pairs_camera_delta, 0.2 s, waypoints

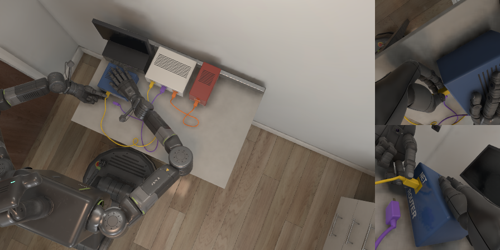R -312 -184 1393, -27 -23 94, -53 -77 -34, 28, tips 52 105 74, 29 143 97, 6 153 102, -16 144 98, -40 123 86. L -399 -139 1354, 95 27 18, 21 -6 -98, 4, tips 15 -38 124, 24 -59 126, 6 -55 125, -10 -43 56, -22 -41 51. Base. Camera 1363, 0 -15 -99

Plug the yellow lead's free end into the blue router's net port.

R: position x=+0 y=+13 z=+29 rotation rx=-5.0 ry=+3.4 rz=-0.9 grip=-15 thumb thumb_x=+0 thumb_y=-1 thumb_z=+1 index index_x=-1 index_y=-13 index_z=+12 middle middle_x=+0 middle_y=-16 middle_z=+14 ring ring_x=-1 ring_y=-9 ring_z=+9 little little_x=+0 little_y=+1 little_z=-1 | L: position x=+1 y=+0 z=+1 rotation rx=+0.5 ry=+0.0 rz=+0.0 grip=-4 thumb thumb_x=+10 thumb_y=-53 thumb_z=-40 index index_x=-6 index_y=+32 index_z=-17 middle middle_x=-2 middle_y=+28 middle_z=-19 ring ring_x=+0 ring_y=+0 ring_z=+0 little little_x=+1 little_y=+0 little_z=+0 | base forward=+0 left=+0 turn_left=+0.0
